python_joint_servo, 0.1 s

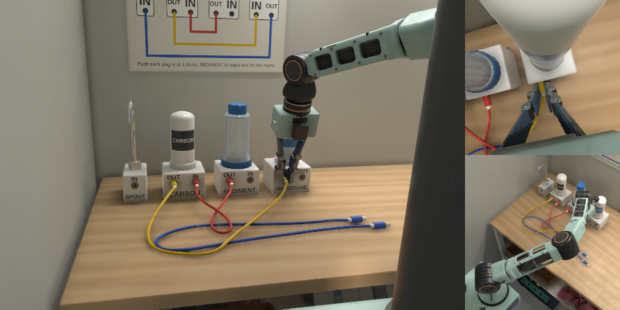R joints 39 68 67 77 -71 61 31, 702 -52 62, 27 0 -96, 2 -100 1, 14. Torso joints 332. Camera -205 260 382, 94 -18 -27, -18 -98 2
arm.servo_j([0.686, 1.180, 1.162, 1.342, -1.236, 1.057, 0.541])
arm.gripper.move(0.014)
torso.move(0.332)

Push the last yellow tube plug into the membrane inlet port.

arm.servo_j([0.685, 1.180, 1.162, 1.339, -1.230, 1.066, 0.537])
arm.gripper.move(0.035)
